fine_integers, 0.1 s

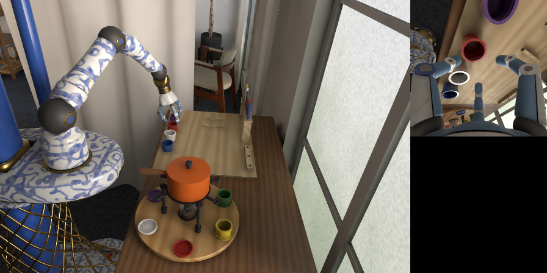R 352 505 89, 27 -1 -96, 96 0 27, 72, tips 0 -44 146, 38 22 146, -38 22 146. Base. Camera 549 -806 840, -2 84 -54, 100 6 5
35216,50509,8933,20667,20737,2821,7160,0,-4382,14602,3772,2209,14614,-3796,2198,14612,0,0,0

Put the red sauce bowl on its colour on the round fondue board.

34379,51851,8299,20596,20800,2819,7176,0,-4404,14605,3796,2232,14618,-3788,2222,14616,-4,14,0
